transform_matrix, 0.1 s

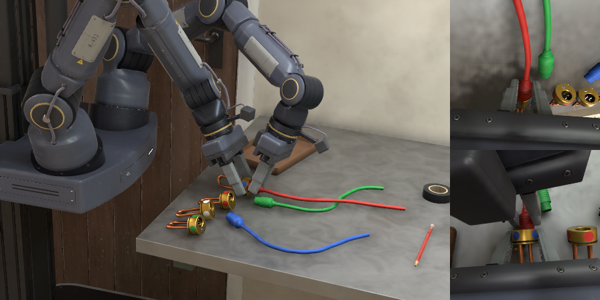R 461 -124 839, 49 -8 -87, -18 -98 0, 37. L 490 -133 848, -33 -15 -93, -16 -96 21, 20. Camera 780 -1534 1527, -23 89 -39, 96 27 4
right matrix: 0.853 -0.176 0.492 0.461 -0.155 -0.984 -0.085 -0.124 0.499 -0.004 -0.867 0.839; gripper: 0.037
left matrix: 0.931 -0.162 -0.326 0.490 -0.219 -0.964 -0.147 -0.133 -0.291 0.209 -0.934 0.848; gripper: 0.020

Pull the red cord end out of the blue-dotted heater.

right matrix: 0.853 -0.176 0.491 0.458 -0.152 -0.984 -0.089 -0.124 0.499 0.001 -0.866 0.839; gripper: 0.000
left matrix: 0.933 -0.164 -0.319 0.492 -0.219 -0.965 -0.147 -0.133 -0.284 0.207 -0.936 0.848; gripper: 0.000
